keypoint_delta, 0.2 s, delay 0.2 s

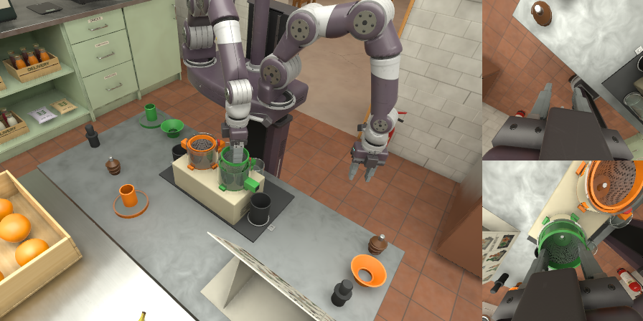R 12 656 733, 0 100 1, -16 -1 99, 59. L 420 706 699, 0 100 -1, -99 0 13, 42. Base. Camera 903, 3 68 73, 100 -4 0

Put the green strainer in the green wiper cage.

R498510498502500494500499507 L500500500
